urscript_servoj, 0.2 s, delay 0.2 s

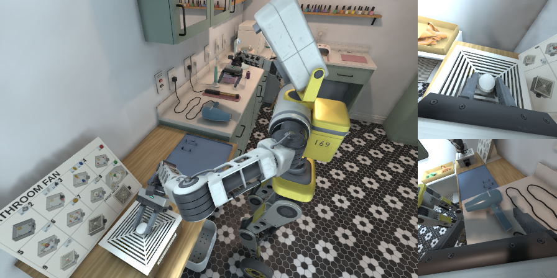R joints 73 72 -70 50 -42 100 -98, 442 -464 241, 14 81 -57, 98 -17 0, 110. L joints 89 56 -121 97 -135 99 138, 436 479 109, 5 82 -57, 100 -6 1, 39. Torso joints 458. Base. Camera 101 685 773, 29 -71 -64, -93 -38 0
servoj([1.2746, 1.2633, -1.2291, 0.8728, -0.7313, 1.7513, -1.7141]) # right
rq_move(0) # right
servoj([1.5540, 0.9790, -2.1051, 1.6952, -2.3638, 1.7215, 2.4083]) # left
rq_move(165) # left
set_torso([0.458])
set_base([0.000, 0.000, 0.0000])

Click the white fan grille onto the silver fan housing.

servoj([1.2743, 1.2629, -1.2292, 0.8714, -0.7310, 1.7519, -1.7151]) # right
servoj([1.5342, 0.9645, -2.1057, 1.6761, -2.3658, 1.7148, 2.4183]) # left
rq_move(255) # left
set_base([0.000, 0.000, 0.0001])
